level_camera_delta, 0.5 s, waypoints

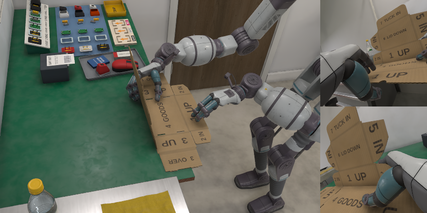R 0 906 1043, 10 48 -87, -92 -29 -27, 65, tips 29 16 153, 30 101 155, 6 102 154. L 213 922 960, -66 69 -30, 43 67 60, 56, tips 22 -20 153, 30 -96 155, 6 -96 154. Base. Camera 1731, 4 68 74, 100 -6 0

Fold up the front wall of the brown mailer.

R500508498500500503495t492501500i500497500m500497500 L465449490518512478499t500499500i500500500 B500500500
